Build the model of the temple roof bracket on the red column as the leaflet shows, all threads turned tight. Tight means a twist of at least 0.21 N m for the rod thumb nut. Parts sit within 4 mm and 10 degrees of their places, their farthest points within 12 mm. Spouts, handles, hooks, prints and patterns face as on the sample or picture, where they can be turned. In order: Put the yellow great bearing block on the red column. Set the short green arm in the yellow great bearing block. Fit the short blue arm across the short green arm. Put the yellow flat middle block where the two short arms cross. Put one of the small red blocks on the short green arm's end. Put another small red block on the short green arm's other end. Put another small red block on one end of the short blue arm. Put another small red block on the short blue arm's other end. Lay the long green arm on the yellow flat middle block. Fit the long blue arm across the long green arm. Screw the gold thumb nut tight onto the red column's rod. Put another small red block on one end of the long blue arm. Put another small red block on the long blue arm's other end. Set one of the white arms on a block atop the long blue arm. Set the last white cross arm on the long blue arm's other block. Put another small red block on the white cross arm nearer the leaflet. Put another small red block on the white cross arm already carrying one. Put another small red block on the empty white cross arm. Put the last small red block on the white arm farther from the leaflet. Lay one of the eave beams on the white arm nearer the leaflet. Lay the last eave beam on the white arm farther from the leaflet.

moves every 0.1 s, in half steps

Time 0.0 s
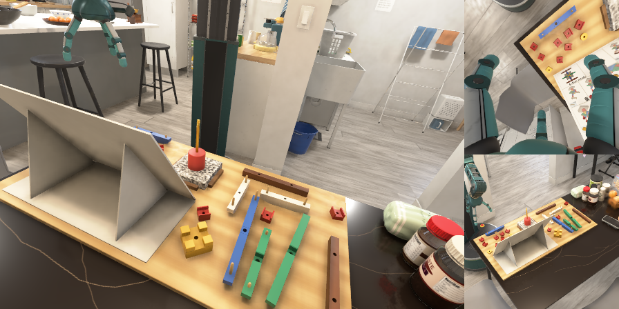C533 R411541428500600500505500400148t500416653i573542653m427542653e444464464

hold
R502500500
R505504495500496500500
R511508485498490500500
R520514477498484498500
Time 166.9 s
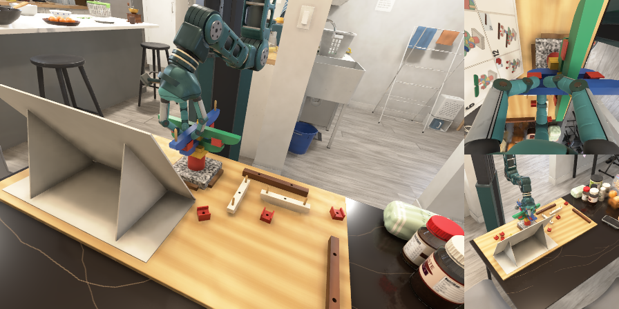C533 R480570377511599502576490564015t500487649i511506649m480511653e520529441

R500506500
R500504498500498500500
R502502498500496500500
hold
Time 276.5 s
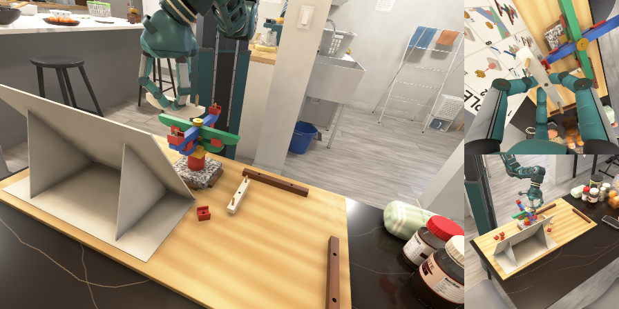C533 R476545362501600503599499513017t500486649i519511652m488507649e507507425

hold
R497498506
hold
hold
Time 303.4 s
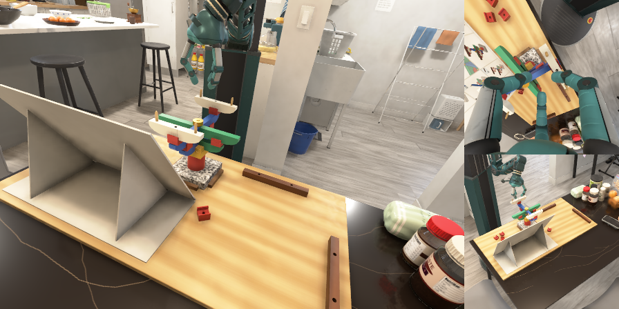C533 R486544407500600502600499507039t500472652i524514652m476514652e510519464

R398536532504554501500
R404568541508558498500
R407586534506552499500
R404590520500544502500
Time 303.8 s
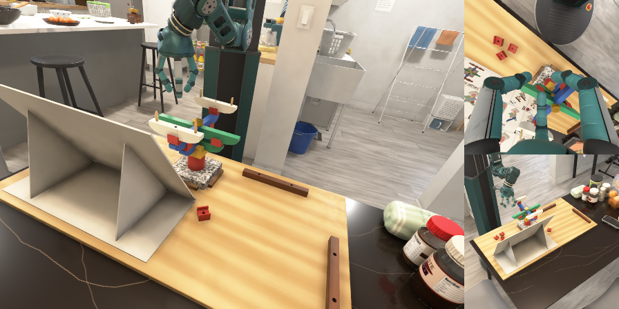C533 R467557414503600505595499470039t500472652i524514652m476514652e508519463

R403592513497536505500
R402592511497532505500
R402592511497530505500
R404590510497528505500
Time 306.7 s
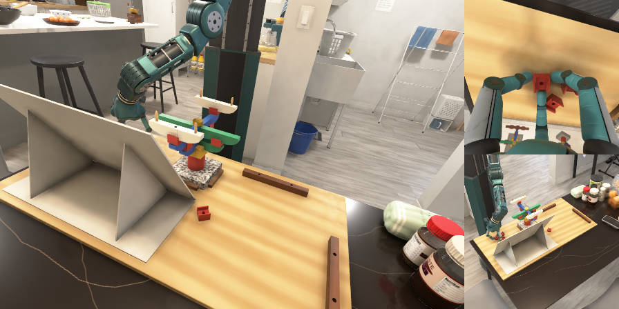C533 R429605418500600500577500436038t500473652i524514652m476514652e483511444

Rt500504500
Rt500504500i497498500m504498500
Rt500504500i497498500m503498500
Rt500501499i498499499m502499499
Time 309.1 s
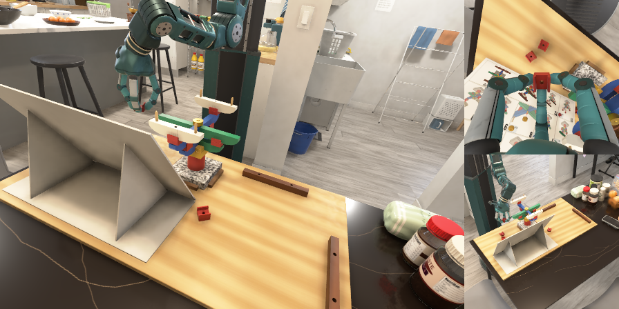C533 R445566402498600500595502468023t500478651i519511651m487507649e499516451

R581440421502444502500i487488493
R580444419502446500500t501512495i487488492
R582444417502446500500t501512495i487487492
R582446419502446500500i487487492
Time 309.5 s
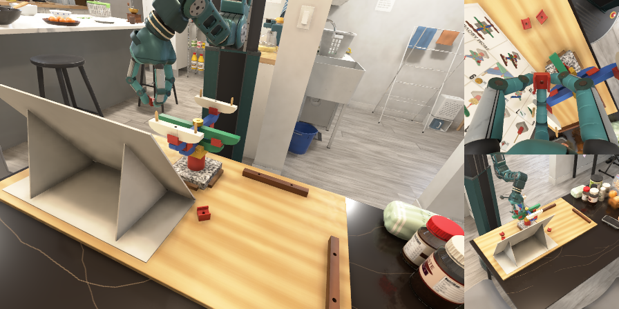C533 R461554386496600501600504506023t500478651i519511651m487507650e502516446

R584448417502446500500t501510496i489489494m502498499
R584452417502448500500t501512495i488487493m503497498
R582458419502450500500t501512495i487487492m504497498
R579466422502454500500t501509497i492490495m499500501
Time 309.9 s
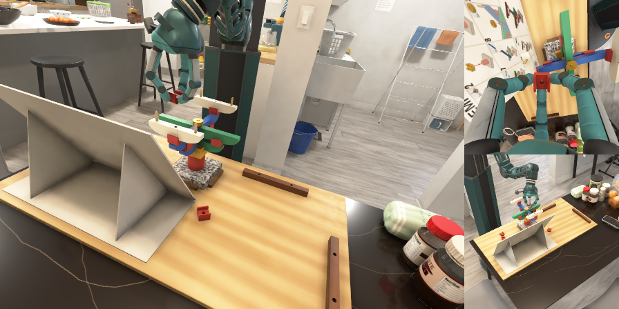C533 R479544369495600502590504543023t500478651i519511651m487508650e506512436

R567490434502462500500t501510496i491489494m499500500
R551512449500472500500t501509496i492489495m499500500
R528530474500484500500t501510495i491489494m500499499
R510534490t501511495i490488494m502498499
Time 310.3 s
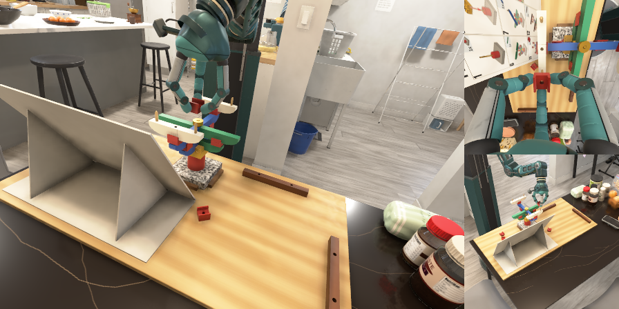C533 R490544358494600502579504561024t500478652i520511651m486508650e509510430

R500524502t501511495i489488493m502498499
R498510502t501511495i489487493m502498499
Rt501511495i489487493m502498499
Rt501512495i488487493m502498499
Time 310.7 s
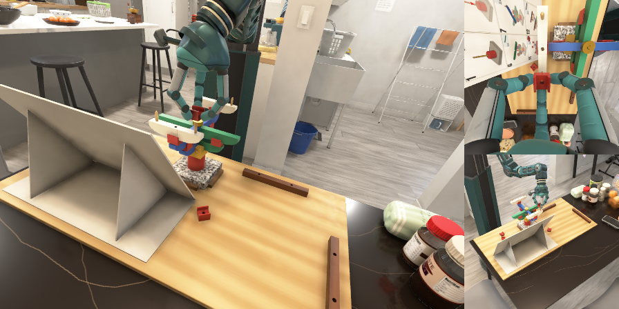C533 R490548359494600502579504561023t500478651i520511651m486508650e509510431

Rt501512495i488486492m502498499
Rt501512495i488486492m502498499
Rt501512495i488486492m502498499
Rt501512495i488486492m503498499
Rt501512495i488486492m503497499
R500506500498500498500t501512495i488486492m503498499
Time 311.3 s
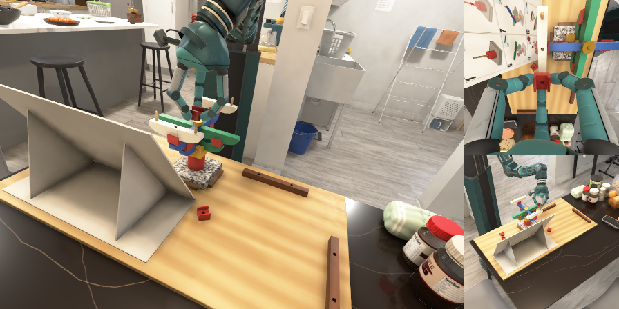C533 R490548359494600502579504561023t500478651i519511651m487508650e509510431

R500512502497502496500t501512495i488485492
R500514502t501512495i488485492m502498499
R500514500t501512495i488485492m502498499
R502516500t501512495i488485492m502498499
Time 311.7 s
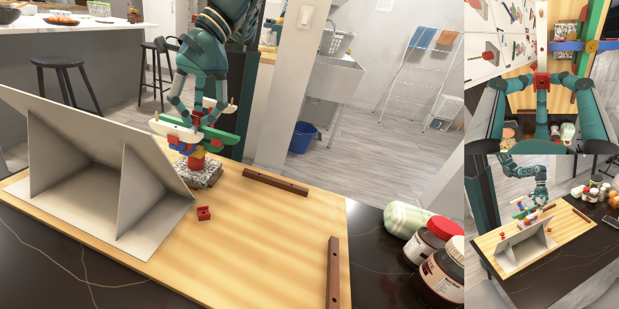C533 R490551359496600501580503560023t500478651i519511651m487508650e509511433

R502516500t501512494i488485492m502498499
R502510500t501513494i488485492m502498499
Rt501512495i489486493m502498499
Rt501511495i489486492m502498499
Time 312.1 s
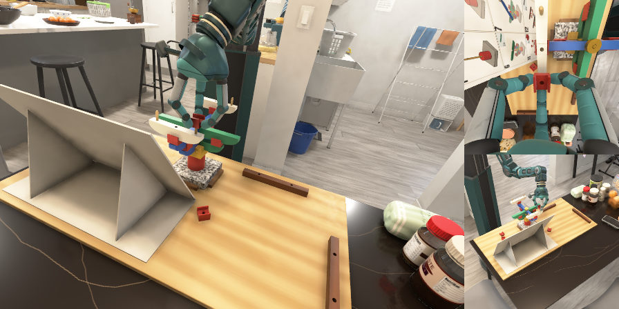C533 R490552359496600500580503560023t500479651i520511651m486508650e509511433

Rt501512495i489486492m502498499
R500504500t501512495i489486493m502498499
R500510500t501512495i489486493m502498499
R498516500t501512495i489486493m502498499
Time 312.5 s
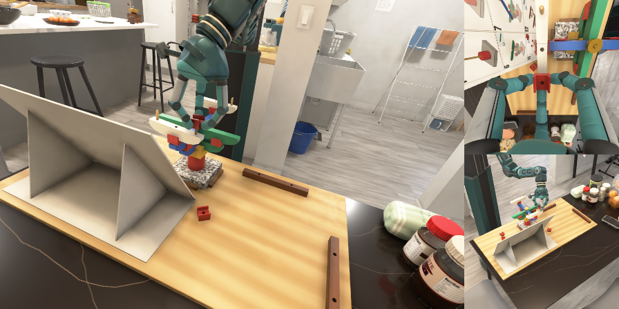C533 R490553359496600500580503560023t500479651i520511651m486508650e509511433

R498520502t501512495i489486493m502498499
R498522502t501512495i489486493m502498499
R498526502t501511495i489486493m502498499
R498528502t501512495i489486493m502498499
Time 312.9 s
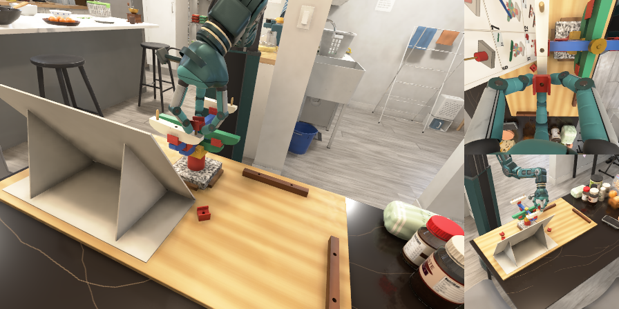C533 R490556359496600500580504560023t500478651i519511650m486508650e509511434

R498524500t501512495i489486493m503497498
R498514500t501512495i489486494m502498499
R498498498t501509497i492488495m506496497
R498492502t501506499i496492498m505497498
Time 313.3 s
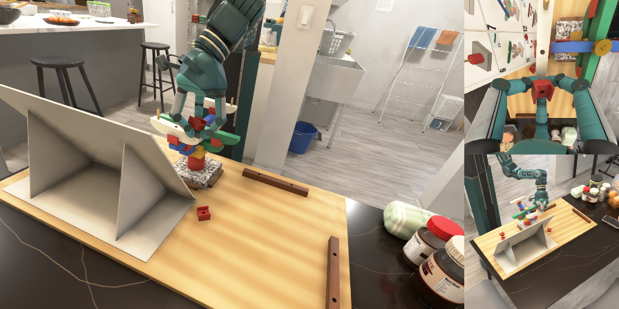C533 R490558358496600501580503560013t500485649i513507649m488507649e509512434

R500490502i496492498
R500490502t501501500i500496500m502499499
R500492500t500499500i501498500m500499500
Rt500498500i502499500
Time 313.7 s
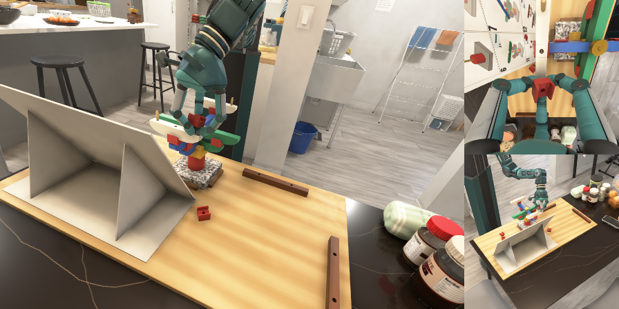C533 R490557359496600500580503560015t500484650i515508651m488507649e509512434

Rt500497501i503500500m498501501
Rt500495502i505502502m495503503
Rt500498501i502501501m497502502
Rt500501500i499500500m500500499
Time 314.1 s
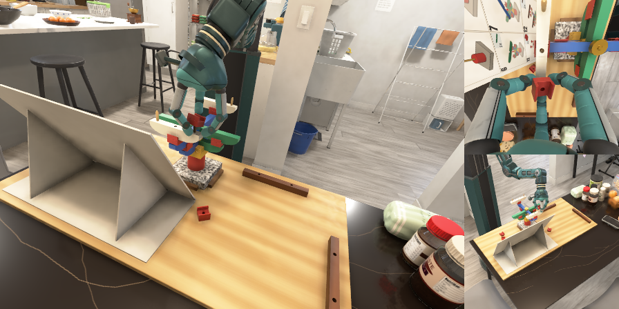C533 R490556359496600500580503560021t500481652i518510652m485509651e509512434

Rt500498500i501501500m498501500
Rt500493500i505503500m493504500
Rt500492501i506504501m492505502
hold
hold
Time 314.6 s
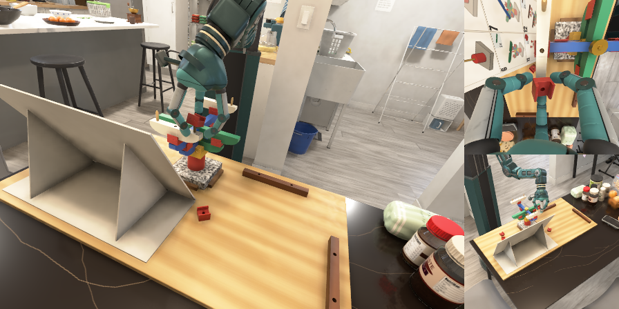C533 R490556359496600500580503560035t500474652i523513652m478513652e509512434

Rm498501500
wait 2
Rt500495500i505503500m495503500
Rt500490500i508505500m492505500
hold
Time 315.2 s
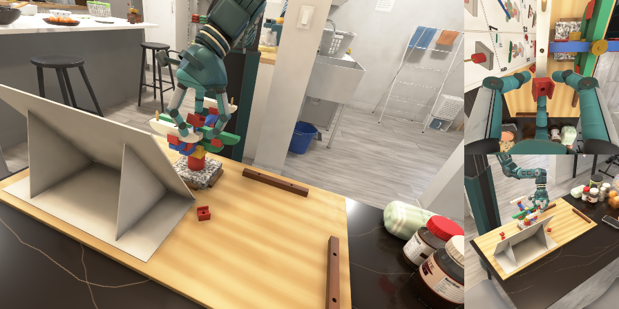C533 R490556359496600500580503560046t500468653i527516653m473516652e509512434

hold
Rt500499500
hold
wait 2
R500490500
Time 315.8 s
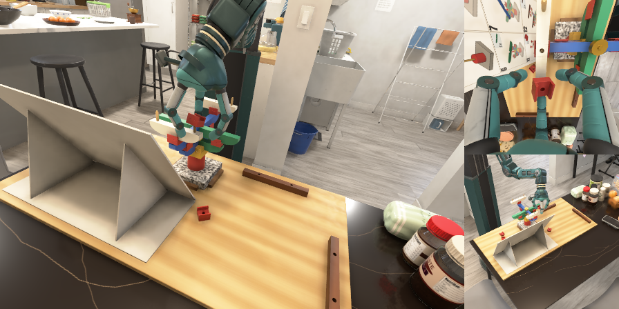C533 R490556359496600501580503560056t500463653i531518653m468518652e509512434

R500480500
R502476500
R504476501
R504476499
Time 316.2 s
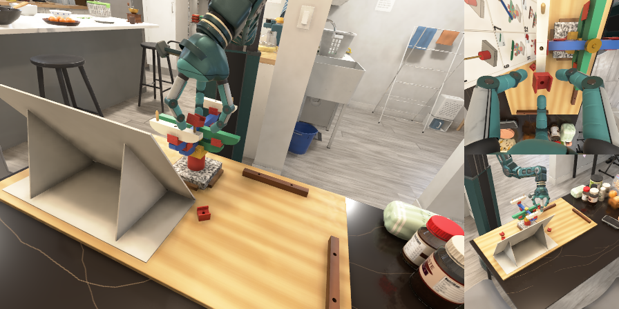C533 R490551359496600500580503560056t500463653i531518653m468518652e509511433

R504474499
R506476501
R508476500
R508476500
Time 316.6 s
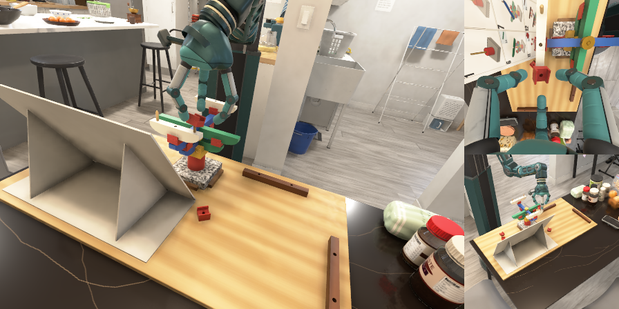C533 R492546359496600500580503560056t500463653i531518653m468518652e510511432

R508474500
R511476502
R510478500
R506486501
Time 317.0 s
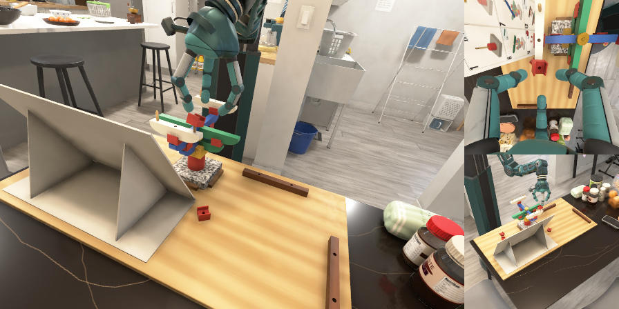C533 R494542359496600500580503560056t500463653i531518653m468518652e510510431

R502494500
hold
hold
R498478500496502503500t500506500i495497500m504498500
R494460503489504506500
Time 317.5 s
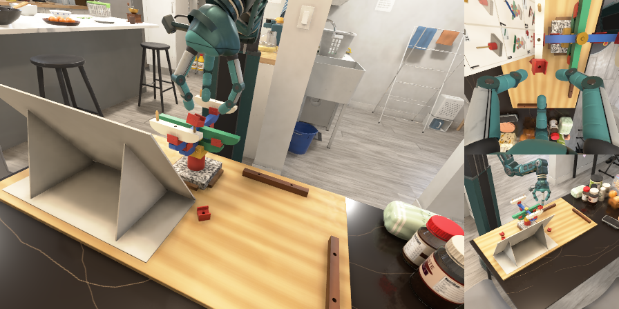C533 R493540359495600500580504560054t500465653i530518653m469518652e510510430

R489478504474510515500m504498500
R485512507463516521500t500502499i497499499
R485526507463514519500t500506498i493496498m506496498
R489520506470510514500t500501500i499500500m501499500
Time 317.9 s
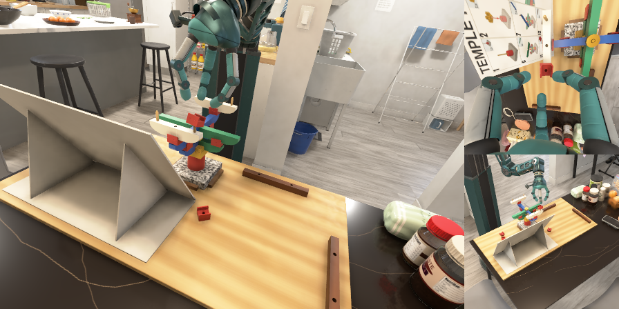C533 R490539359483596480583525550042t500471652i525514652m474515652e512514440

R494512503483506507500t500499501
R498506498494502503500t500497501i503502501
hold
hold
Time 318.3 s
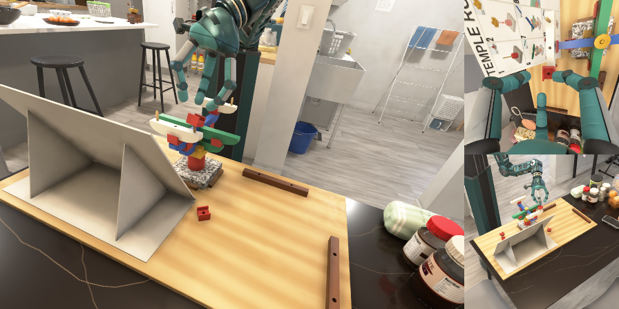C533 R490541359479594473583532546043t500470652i526515652m474515652e512515444

R500518502
R500534502
R500540502500502500500
R500532498
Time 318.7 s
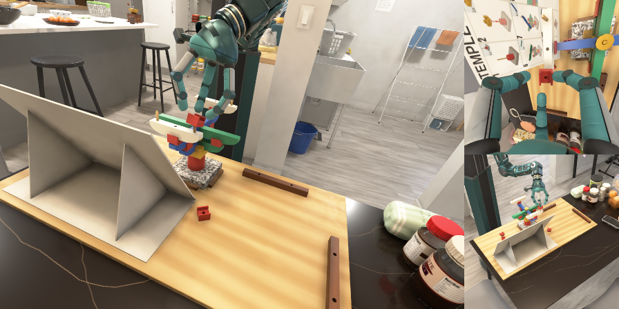C533 R490546359479594473583532545044t500470652i526515652m474515652e512516446

R500526498
R500520500
R500514502
R500510502
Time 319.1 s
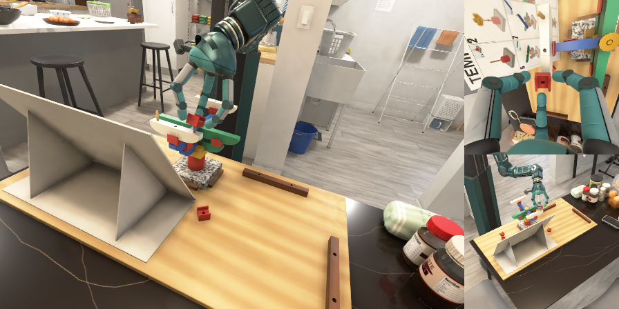C533 R489550359479594473584532545044t500470652i526515652m474515652e512516447

R500506500
hold
hold
hold
Rt500505500i496498500m504498500
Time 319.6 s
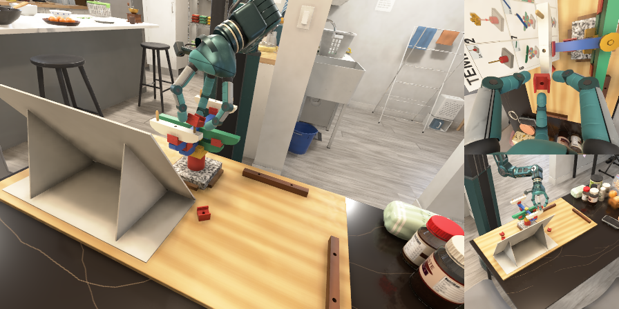C533 R489551359479594473584532545044t500470652i526515652m474515652e512516447

Rm509495500
Rt500505500i496498500m505497500
Rt500505500i496498500m504498500
Rt500505500i496498500m503499500
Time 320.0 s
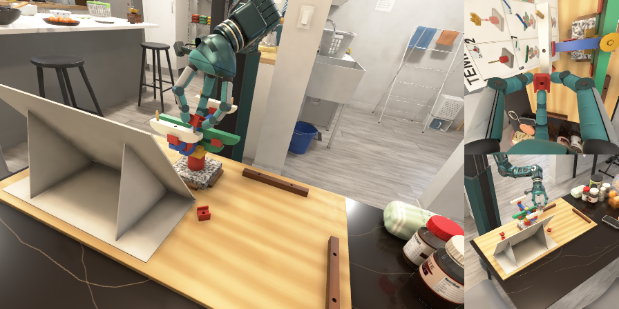C533 R489551359479594473584532545031t500476653i522512653m480511652e512516447

Rt500502500i498499500m501500500
Rt500504498i494496497m505497498
Rt500509496i487493494m511494495
Rt500512495i484491492m514492493
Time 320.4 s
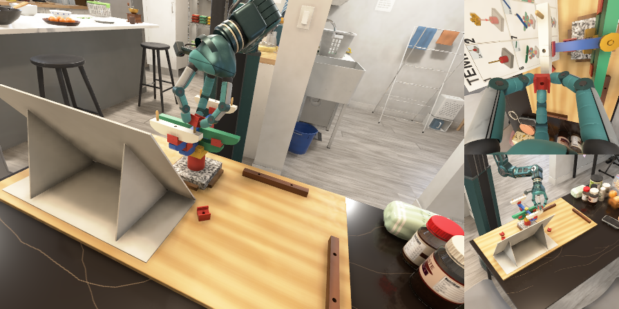C533 R489551359479594473584532545025t500478652i520512652m485509651e512516447

Rt500512495
Rt500508497i490494495m506497497
Rt500507497
Rm505497497
R500498498505500495500
R497498496516500487500
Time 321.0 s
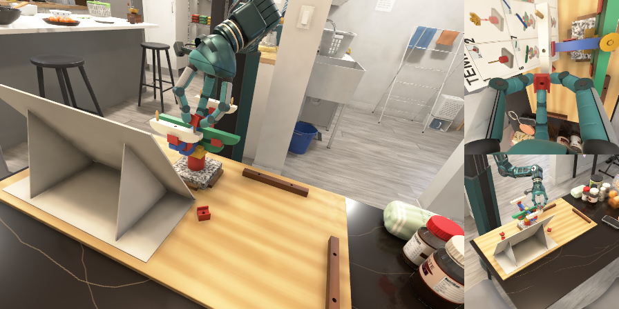C533 R489551359480594474584530545025t500478652i520512652m485509651e512516446

R495498495523500479500
R495498495524500477500
R495498495524500477500
R495498495522500477500
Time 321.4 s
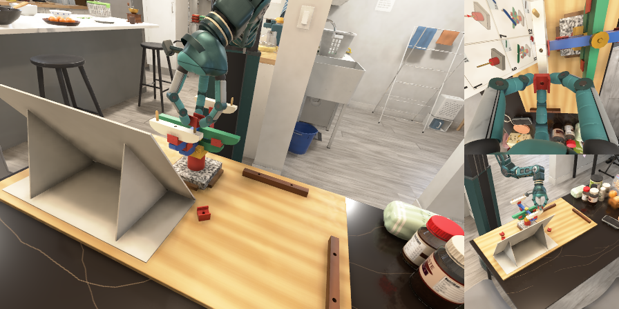C533 R489551359494599490587510549025t500478652i520512652m485509650e509513437

R495498495521500480500
R495498497519500480500
R498498498512500488500
R500500500502500500500t500508496i490493495
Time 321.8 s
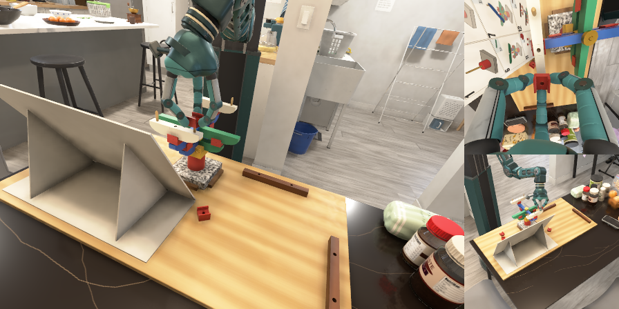C533 R488551358507600503587492549025t500478652i520512652m485509650e506509429

R502498502495500505500i490493495
R502496502i490493495
R500492502i490493496
R500488500i490493495
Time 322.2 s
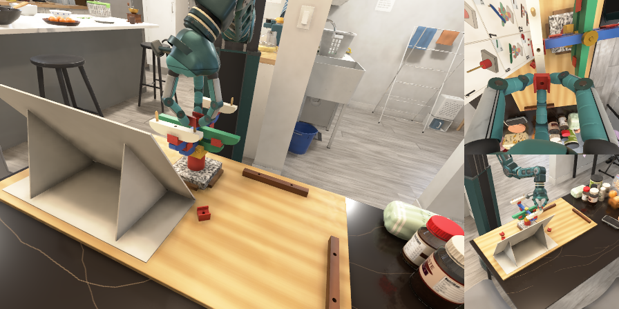C533 R489550359505600500587495549025t500478652i520512652m485509650e507510430

R502486498i490492495
R502484498t500509496i489491494m507496497
R500484500t500508497i491492495m503498499
R498482502i491492495m502499499
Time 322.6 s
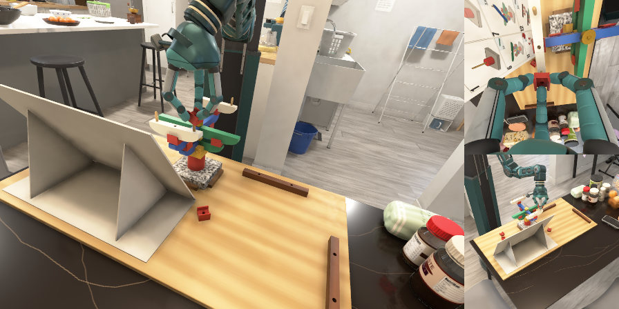C533 R489547358505600500587495549020t500478652i520511652m491505648e507509429

R498482502i490492495
R500484500i490492495
R500488498t500509496i490492495m501499499
R502490500i490492495
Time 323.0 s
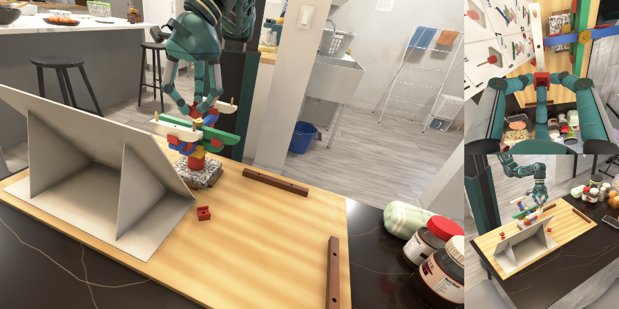C533 R489544358505600500587495549020t500478652i520511652m491505647e507509429

R500492500i490492494
Rt500510496i489491494
Ri489491494m501499500
Ri489491495
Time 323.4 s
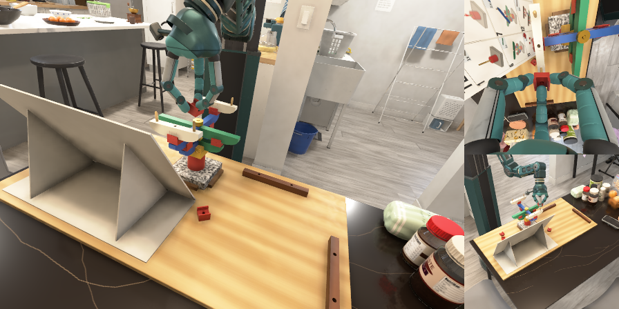C533 R489543358505600500587495549019t500478652i520511651m493504647e507509428

Ri488491494m502499499
Ri488491494
Rt500511495i488490493
R500488500i487490493
R500468502497498496500i487490493m501499499
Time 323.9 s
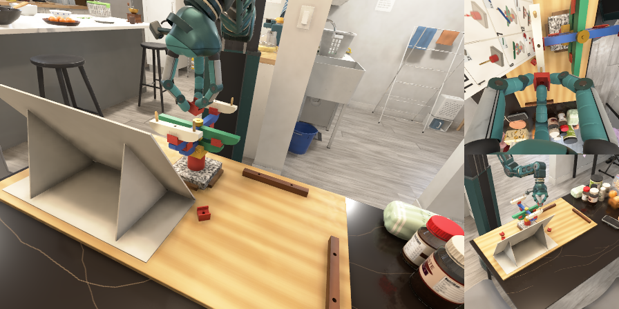C533 R489542358505600500587495549017t500478651i519511651m494504646e507509428

R498476502491494485500t500512495i487490493
R496512503483490475500i487490493
R495538505480488471500i487490493
R497538505483490475500i487490493
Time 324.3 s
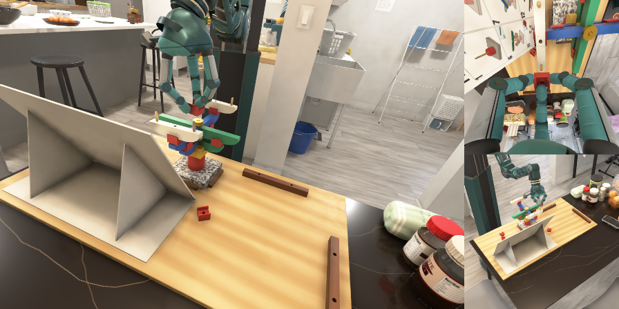C533 R488544359522597490582487556017t500478651i519511651m495503645e503511433

R498524502489494484500i487490493
Ri487490493
Ri487490493
Ri487490493
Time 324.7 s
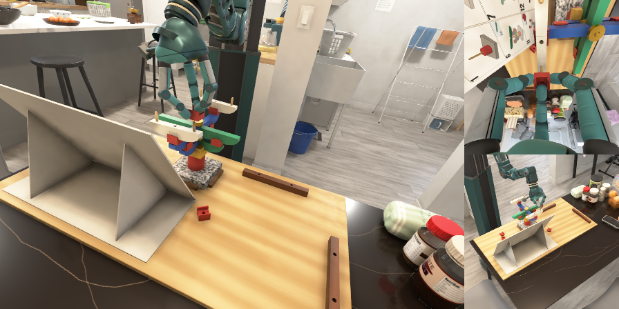C533 R489546359527596487580485558017t500478651i519511651m495503645e502512436

Ri487489493
Ri487489493
Ri487489493
Ri487489493
Ri487489493
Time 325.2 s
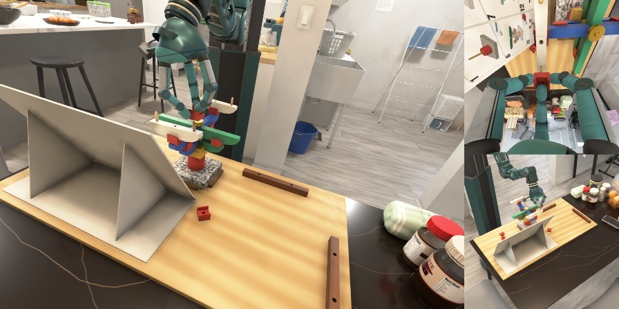C533 R489546359527596487580485558017t500478651i519511651m495503645e502512436

R500488500i487489493
R498468502i487489493
R481462516500508500500i487489493
R451478540500518500500i487489493
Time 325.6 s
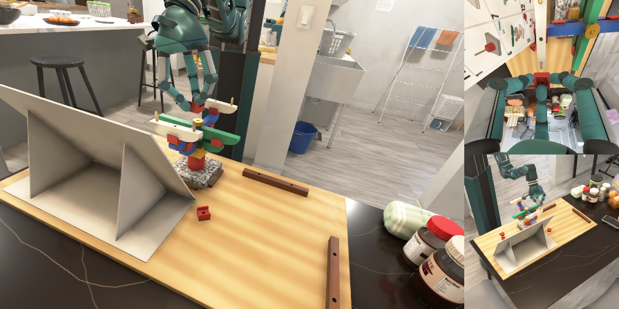C533 R487541360526596487581486556017t500478651i519511651m495503645e502512435

R424504561500528502500i487489493
R414526572500534502500i487489493
R412540572500536502500i487489493
R414546572500536500500i487489493
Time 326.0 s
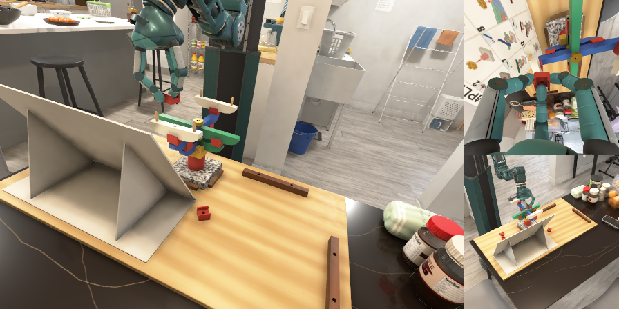C533 R471545373522596481592486537017t500478651i519511651m495503645e499515445

R416554569500536500500i487489493
R421564564498534500500i487489493
R428576559498532500500i487489493
R438588551500528500500i487489493
